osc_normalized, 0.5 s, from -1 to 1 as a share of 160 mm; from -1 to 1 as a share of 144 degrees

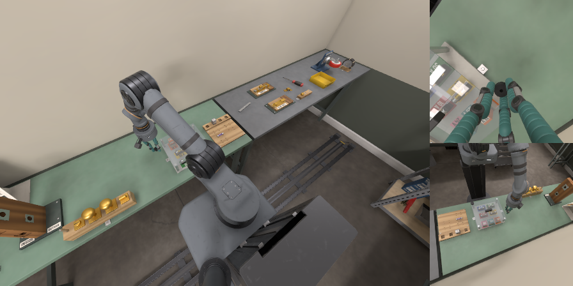R 590 149 89, 0 0 -100, 5 100 0, 25. Base. Camera -1 129 840, 47 -32 -82, -56 -83 0

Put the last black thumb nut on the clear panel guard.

[0.243, -0.221, 0.195, 0.003, 0.001, 0.326, 1.00, 0.000, 0.000, 0.000]
